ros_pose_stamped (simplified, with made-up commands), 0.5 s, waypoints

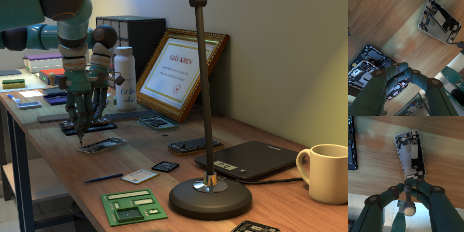R 481 -66 67, 0 0 -100, 22 -98 0, 4, tips 0 -11 145, 12 10 146, -12 11 146. L 552 70 52, -28 -13 -95, -70 -65 30, 0, tips 0 5 145, 12 -3 147, -12 -5 146. Base. Camera 172 -1256 391, 43 87 -25, 90 -45 -2
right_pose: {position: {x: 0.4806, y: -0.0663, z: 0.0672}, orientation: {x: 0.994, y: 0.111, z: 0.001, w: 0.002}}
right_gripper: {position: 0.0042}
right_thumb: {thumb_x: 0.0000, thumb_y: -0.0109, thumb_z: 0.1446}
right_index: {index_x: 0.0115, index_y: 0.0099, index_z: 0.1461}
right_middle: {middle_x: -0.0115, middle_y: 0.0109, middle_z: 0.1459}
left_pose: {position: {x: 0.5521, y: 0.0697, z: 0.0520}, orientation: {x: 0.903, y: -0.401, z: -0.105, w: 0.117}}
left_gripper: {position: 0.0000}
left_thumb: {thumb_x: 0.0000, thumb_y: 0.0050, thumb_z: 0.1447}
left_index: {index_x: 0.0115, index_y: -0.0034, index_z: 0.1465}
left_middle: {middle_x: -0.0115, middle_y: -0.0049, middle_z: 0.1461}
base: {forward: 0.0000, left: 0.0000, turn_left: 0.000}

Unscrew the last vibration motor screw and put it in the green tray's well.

right_pose: {position: {x: 0.4809, y: -0.0664, z: 0.0634}, orientation: {x: 0.994, y: 0.111, z: 0.001, w: 0.002}}
right_gripper: {position: 0.0000}
right_thumb: {thumb_x: 0.0000, thumb_y: 0.0098, thumb_z: 0.1338}
right_index: {index_x: 0.0115, index_y: -0.0042, index_z: 0.1400}
right_middle: {middle_x: -0.0115, middle_y: -0.0080, middle_z: 0.1370}
left_thumb: {thumb_x: 0.0000, thumb_y: 0.0028, thumb_z: 0.1442}
left_index: {index_x: 0.0115, index_y: -0.0013, index_z: 0.1459}
left_middle: {middle_x: -0.0115, middle_y: -0.0038, middle_z: 0.1455}
base: {forward: 0.0002, left: 0.0000, turn_left: 0.000}
